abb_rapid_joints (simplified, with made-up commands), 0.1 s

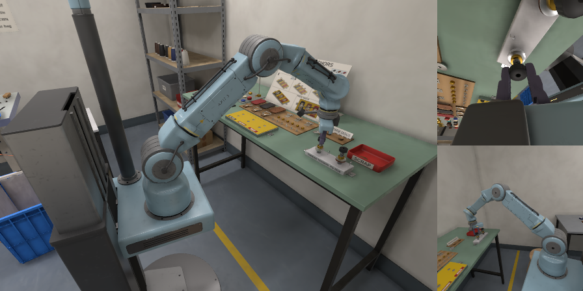R joints 2 44 4 78 -22 69 23, 665 -4 933, 0 0 -100, -64 -77 0, 24. Torso joints 483. Base. Camera 24 -607 1386, 29 81 -52, 93 -36 -3
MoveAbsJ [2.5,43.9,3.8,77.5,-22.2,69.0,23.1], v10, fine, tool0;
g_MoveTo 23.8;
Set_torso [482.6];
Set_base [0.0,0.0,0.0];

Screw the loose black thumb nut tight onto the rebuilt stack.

MoveAbsJ [2.3,44.0,3.7,77.4,-22.2,69.1,23.5], v10, fine, tool0;
g_MoveTo 35.1;
Set_base [0.1,0.0,0.0];
